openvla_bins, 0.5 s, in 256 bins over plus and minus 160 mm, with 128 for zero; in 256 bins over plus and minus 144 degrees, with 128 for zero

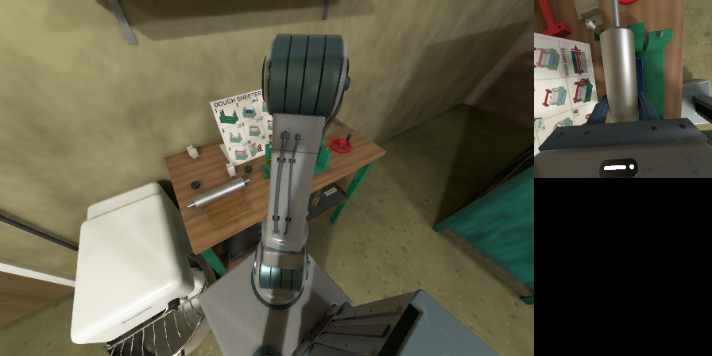R 128 -176 750, 11 44 89, 50 75 -43, 49. Base. Head -38 50. Camera 635, 0 -65 -76

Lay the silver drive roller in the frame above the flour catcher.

127 151 157 128 128 128 91 128 128 128 128 128
